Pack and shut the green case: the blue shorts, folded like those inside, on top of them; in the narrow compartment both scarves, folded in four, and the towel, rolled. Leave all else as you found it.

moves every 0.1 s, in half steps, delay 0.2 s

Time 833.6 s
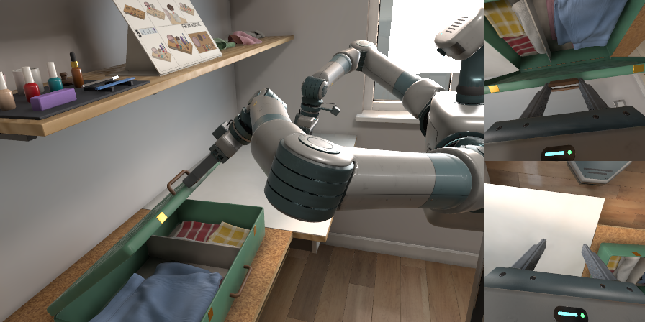C522 R543633566484598507460500408090e612550622 L461599464431568524468500405070e517555364

L552558484493500477500
L549562484493498477500e496510501
L545564485493498480500
L544566486493500480500
L539568487494498481500
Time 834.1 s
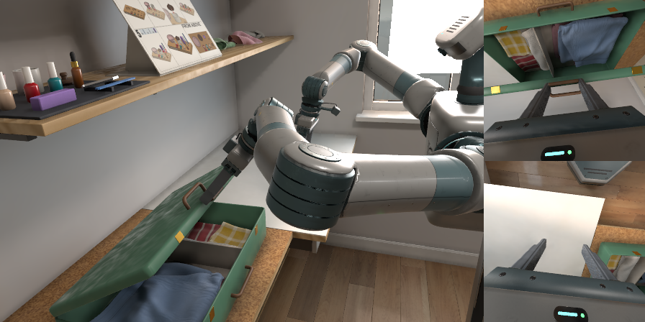C522 R544633566484598507460500408090e612550622 L470611461440578520468500405070e517558363

L538568489496498483500
L533568490
L531568490498500491500
L528570489e494528500
L525570492
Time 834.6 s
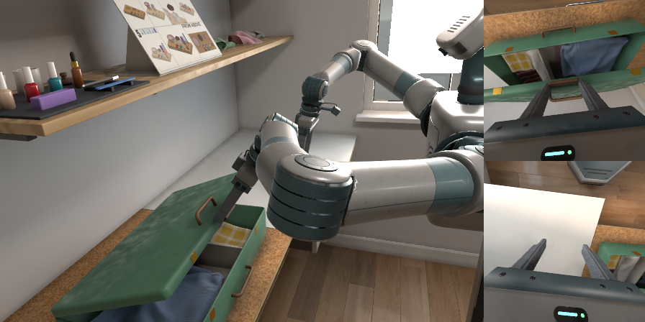C522 R544633566484598507460500408090e612551622 L477623459446582518468500405070e516562362

L522570492
L520572493499500493500
L518570493
L515568495
L512560495
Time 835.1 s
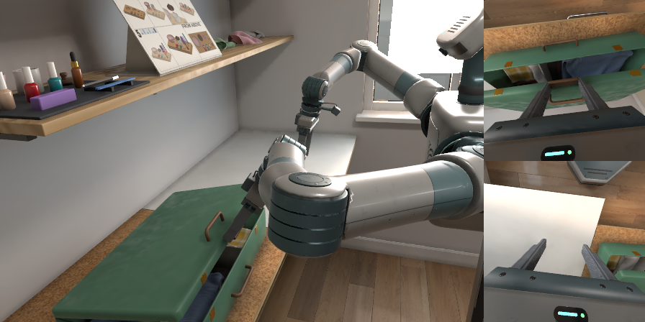C522 R544633566484598507460500408090e612551622 L482636457448583518468500405070e515568361

L507550496
L506540498
L502524499499500496500
hold
hold
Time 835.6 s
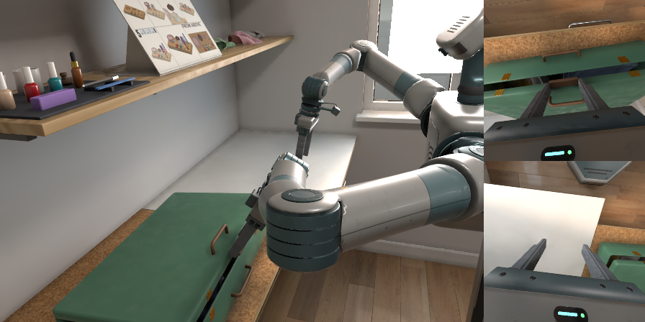C522 R544633566484598507460500408090e612551622 L484647457449584517468500405070e514574362

hold
hold
hold
L500502500
L500506500e497498505
L500512500e497498505
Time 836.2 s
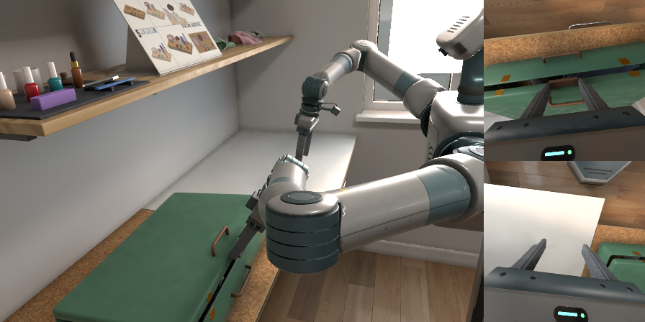C522 R544633566484598507460500408090e612551622 L485648457449585517468500405070e514575362

L502514499
L502516499
L502516499499500496500
L502518499
L502520499
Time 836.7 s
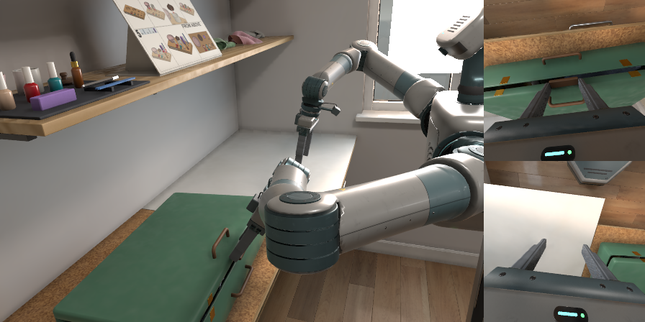C522 R544633566484598507460500408090e612551622 L485650457449584517468500405070e513575362

L502522499
L502522499
L500496500500500500500
hold
hold
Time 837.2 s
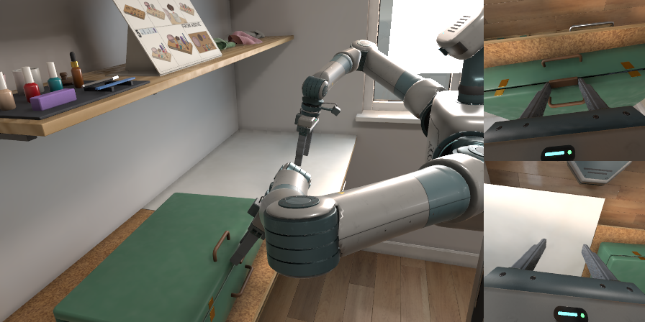C522 R544633566484598507460500408090e612551622 L485653456448584518468500405070e513577362

hold
L500492500
hold
hold
L500502500
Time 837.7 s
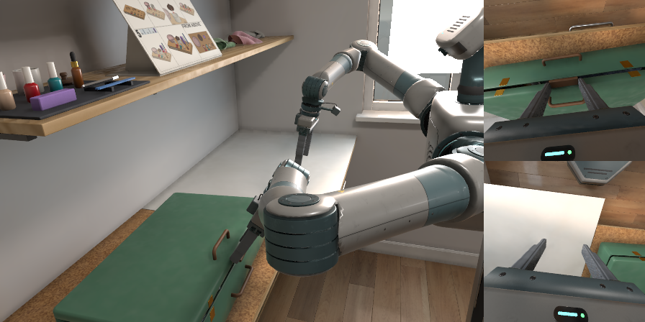C522 R544633566484598507460500408090e612550622 L485650456449584517468500405070e513576362

L500504500
L500508500
L502510499
L502512499500500500500
L502514499
L502512499
